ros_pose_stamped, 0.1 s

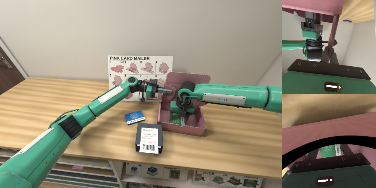R 563 -176 19, -1 0 -100, -10 -99 0, 72. L 639 -117 168, -14 -99 -3, 99 -15 4, 8. Base. Camera 140 5 555, 76 5 -64, 7 -100 0
right_pose: {position: {x: 0.5633, y: -0.1763, z: 0.0192}, orientation: {x: -0.999, y: 0.051, z: 0.004, w: 0.000}}
right_gripper: {position: 0.0718}
left_pose: {position: {x: 0.6390, y: -0.1168, z: 0.1682}, orientation: {x: 0.553, y: 0.460, z: -0.517, w: 0.464}}
left_gripper: {position: 0.0078}
base: {forward: 0.0000, left: 0.0000, turn_left: 0.000}

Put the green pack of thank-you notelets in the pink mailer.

right_pose: {position: {x: 0.5635, y: -0.1777, z: 0.0185}, orientation: {x: -0.999, y: 0.051, z: 0.004, w: 0.000}}
right_gripper: {position: 0.0624}
left_pose: {position: {x: 0.6394, y: -0.1166, z: 0.1623}, orientation: {x: 0.557, y: 0.465, z: -0.512, w: 0.459}}
left_gripper: {position: 0.0001}
base: {forward: -0.0001, left: 0.0000, turn_left: 0.000}
